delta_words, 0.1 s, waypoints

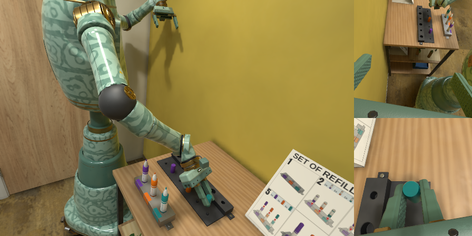R 177 552 477, 52 70 -48, -69 2 -73, 20. L -48 72 1250, 33 64 -69, -91 3 -40, 110. Base. Camera 636, 6 46 88, 99 -12 0

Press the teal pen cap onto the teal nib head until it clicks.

R left 32 up 40 away 1 ccw 2 close 20 L down 1 ccw 1 B500500500
